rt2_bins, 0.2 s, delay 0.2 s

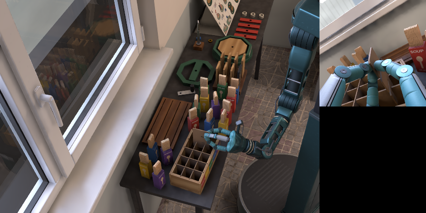R 194 418 154, 88 47 1, 24 -44 -86, 0, tips 0 -7 152, 10 6 152, -6 4 152. Base. Camera -586 1179 1527, 56 -39 -73, -64 -76 -9

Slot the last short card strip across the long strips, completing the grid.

0 129 128 128 128 128 128 250 128 124 129 132 130 130 124 130 130 128 128 128
